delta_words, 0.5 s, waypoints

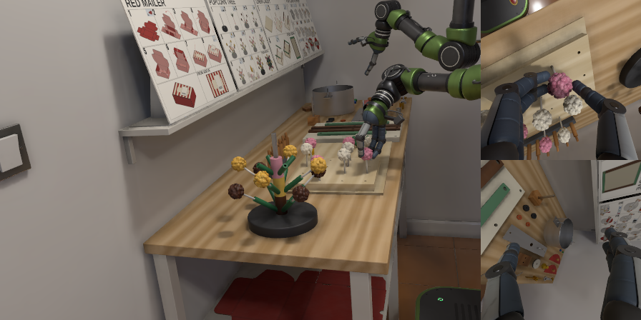R 486 199 1961, -44 52 73, -27 -86 44, 126, tips 0 -75 146, 12 74 147, -12 74 147. L 326 411 1292, -31 95 -10, -71 -30 -64, 32, tips 0 25 145, 12 -24 146, -12 -25 146. Base. Camera 507, -4 29 96, 99 12 0

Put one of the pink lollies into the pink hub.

R right 0 tipaway 0i500500500m500500500 L up 17 close 17t500489497i500509498m500509498 B500500500
